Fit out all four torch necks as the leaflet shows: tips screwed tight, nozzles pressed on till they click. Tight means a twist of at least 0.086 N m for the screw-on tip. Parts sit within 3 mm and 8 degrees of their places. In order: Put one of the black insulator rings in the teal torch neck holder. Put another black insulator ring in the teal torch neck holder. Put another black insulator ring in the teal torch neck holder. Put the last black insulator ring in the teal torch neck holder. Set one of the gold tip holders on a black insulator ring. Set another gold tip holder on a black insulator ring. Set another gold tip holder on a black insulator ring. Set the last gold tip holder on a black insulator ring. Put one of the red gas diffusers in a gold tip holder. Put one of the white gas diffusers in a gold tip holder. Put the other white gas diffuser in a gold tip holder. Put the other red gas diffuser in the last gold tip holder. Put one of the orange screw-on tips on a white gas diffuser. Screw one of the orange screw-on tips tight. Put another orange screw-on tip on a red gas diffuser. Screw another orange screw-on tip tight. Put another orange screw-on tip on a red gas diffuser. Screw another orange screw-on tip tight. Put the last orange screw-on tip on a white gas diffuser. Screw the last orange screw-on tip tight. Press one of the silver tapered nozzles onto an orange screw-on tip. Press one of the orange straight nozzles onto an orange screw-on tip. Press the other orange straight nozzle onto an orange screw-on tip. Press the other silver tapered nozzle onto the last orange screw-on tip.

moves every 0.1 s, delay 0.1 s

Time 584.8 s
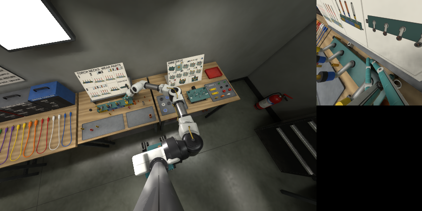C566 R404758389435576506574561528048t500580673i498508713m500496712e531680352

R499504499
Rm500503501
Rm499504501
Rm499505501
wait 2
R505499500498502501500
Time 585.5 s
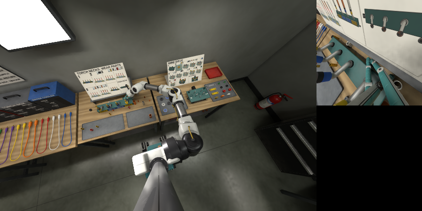C566 R404759389435576506574561528048t500580673i498508713m501496712e531680352

R510498502496503502500m499505501
R513498503495505502500m499506501
R513498503496507501500m499504500
R509499503499508500500m500502500
R506500502502509499500
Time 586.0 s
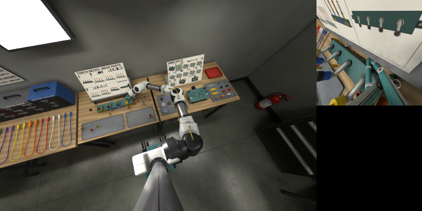C566 R408758391434575508575564519048t500579673i497509713m500497712e536680352

R505501501503509499500
R504500500504510499500m500502500
R504500501504509499500
R503499501503507499500
R502499500502504499500
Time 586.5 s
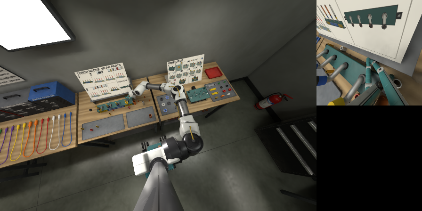C566 R410759393437575520577562513049t500580672i498508713m500496712e536673354

hold
hold
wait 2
R499499496500499500500
R499498495
R501499496500501500500
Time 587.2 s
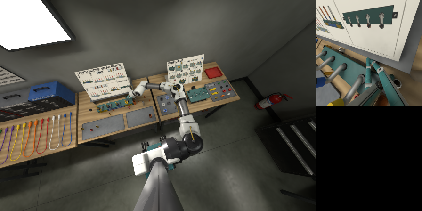C566 R411759392437575520578562513049t500580672i498508713m500496712e536671354

R504499500500505500500
R507500502500508500500
R510500504499510499500m500503501e497483503
R511500504499510499500e497482503
R512500504499509499500
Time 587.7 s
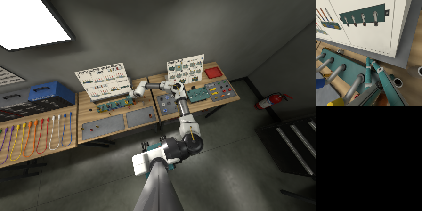C566 R413759394439575525578562505049t500580672i497508713m500496712e535665355

R511499503500508500500
R510499502500506500500
hold
hold
hold
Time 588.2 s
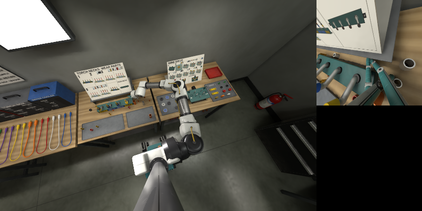C566 R417759396441575530578562498049t500580672i498508713m500496712e536662356

hold
R499499495
R499499493
R501499493500501499500
R505499497500502499500
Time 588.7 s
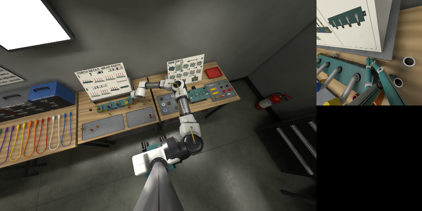C566 R418759394442576531579562497049t500580672i498508713m500496712e536661356

R509499499499503500500
R513499501499503500500m500504500
R514499502499503500500
R513499502499503500500m499505500
R511500501m498506501
